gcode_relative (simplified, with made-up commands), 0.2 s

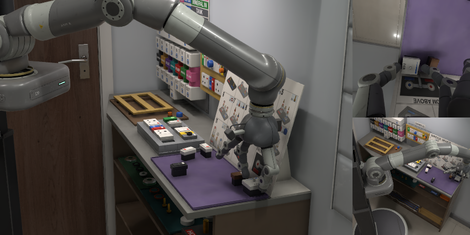R 769 34 52, -7 5 -100, -75 66 9, 52, tips 0 -39 176, 30 125 157, 0 37 179, -30 125 157. Base. Camera 1068 -1284 633, -35 89 -30, 93 36 0

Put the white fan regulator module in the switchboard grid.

G91 G1 X-0.1 Y-0.1 Z-5.6 A0.0 B0.0 C0.0 S42.9
M100 (thumb) 0.0 1.6 0.0
M100 (middle) 0.0 -2.4 0.0
